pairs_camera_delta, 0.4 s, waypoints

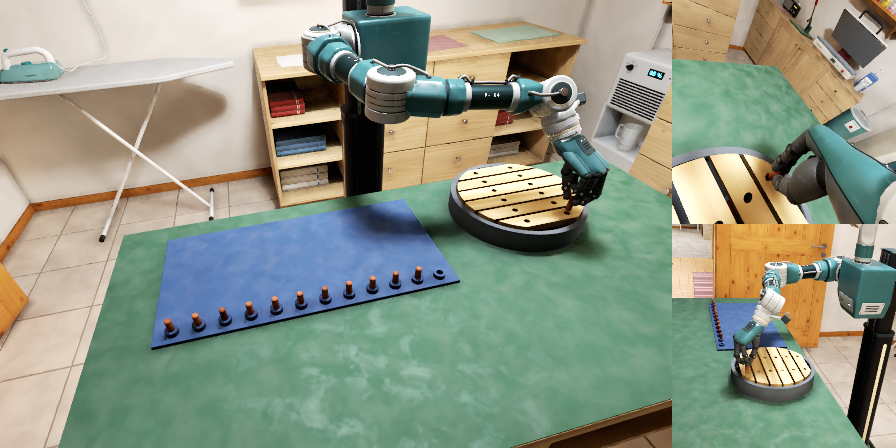R 514 -59 832, 4 79 61, 64 45 -63, 3, tips 15 34 124, 24 50 125, 6 55 126, -10 40 61, -21 40 55. Base. Camera 586, -4 -79 -61

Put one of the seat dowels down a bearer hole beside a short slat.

position x=+0 y=+8 z=+5 rotation rx=+0.0 ry=+0.0 rz=+0.0 grip=-3 thumb thumb_x=+0 thumb_y=+5 thumb_z=-1 index index_x=-1 index_y=-2 index_z=-1 middle middle_x=+0 middle_y=-3 middle_z=-2 ring ring_x=+0 ring_y=+0 ring_z=+0 little little_x=+1 little_y=+0 little_z=+0 | base forward=+0 left=+0 turn_left=+0.0
